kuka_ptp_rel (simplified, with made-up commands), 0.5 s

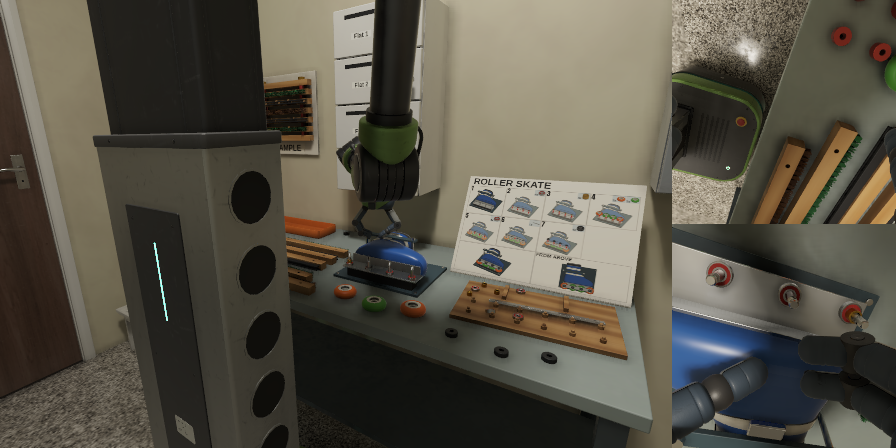R joints -41 8 89 -35 -106 -78, 437 16 123, -1 8 -100, -38 92 8, 17, tips 0 -18 130, 12 16 131, -12 16 131. L joints 75 -16 120 35 -84 121, 219 503 165, 0 0 -100, 97 24 0, 126, tips 0 75 145, 12 -74 147, -12 -74 147. Torso joints 710. Base. Camera -413 -450 426, 79 55 -26, 57 -82 -3

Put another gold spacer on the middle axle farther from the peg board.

R: PTP_REL {A1 17.82, A2 -0.85, A3 -0.08, A4 -1.41, A5 -0.26, A6 -0.33}
R: GRIP(16.9)
L: PTP_REL {A1 0.09, A2 -0.02, A3 0.02, A4 0.05, A5 -0.04, A6 -0.07}
